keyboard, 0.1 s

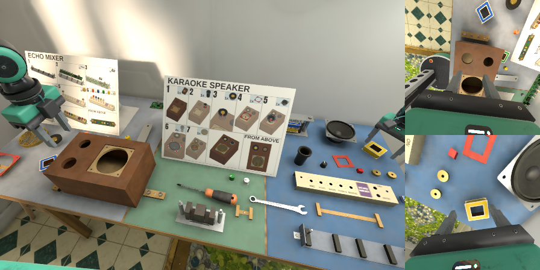R 650 559 461, 1 100 0, -49 1 87, 80. L -390 375 361, 0 100 1, 22 -1 98, 50. Base. Camera 601, -1 73 69, 100 1 0

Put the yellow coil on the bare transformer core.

R> d1 f3 w6
